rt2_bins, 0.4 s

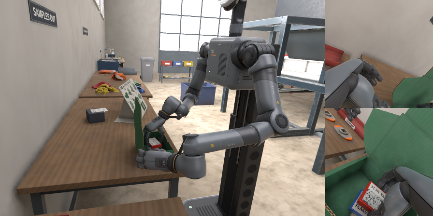R 466 41 77, 0 -1 -100, 98 21 0, 50, tips 17 12 124, 26 78 125, 6 78 125, -15 78 121. L 532 275 154, 1 -94 -34, -100 -1 -1, 47, tips 17 -15 123, 26 -78 125, 6 -79 125, -15 -79 121. Base. Camera 671 975 563, -24 -92 -30, -97 24 4

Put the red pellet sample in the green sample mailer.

0 128 128 106 128 128 128 161 128 128 128 128 128 128 128 128 128 128 128 128 128 128 128 128 128 128 131 128 128 128 128 128 128 128 128 128 128 128 128 128 128 128
